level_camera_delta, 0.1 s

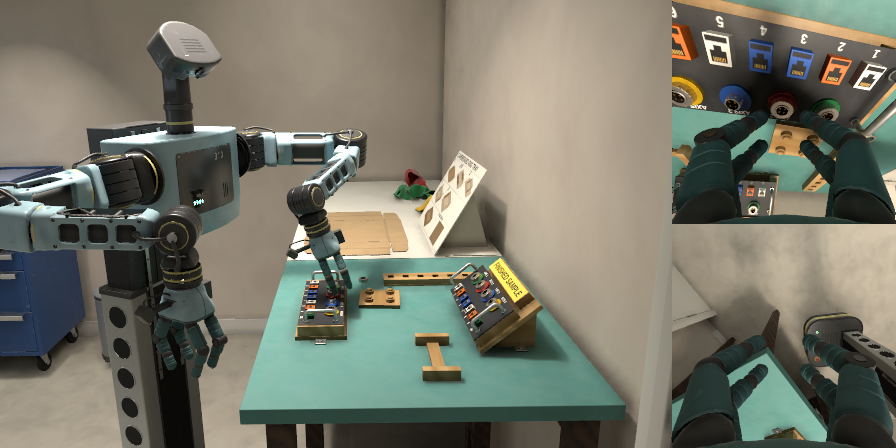R -247 450 843, 0 100 0, -85 0 53, 38, tips 18 -27 131, 19 27 131, -19 26 131, -19 -26 131. L -5 494 1300, 33 94 4, -14 0 99, 32, tips 19 24 131, 19 -24 131, -19 -26 131, -19 26 131. Base. Camera 561, -1 26 97, 100 3 0

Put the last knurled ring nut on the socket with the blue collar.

R500500500500500500501i500501500m500500500r500500500 L509479524499479503501t500500500i500499501m500501500r500499500 B500500500
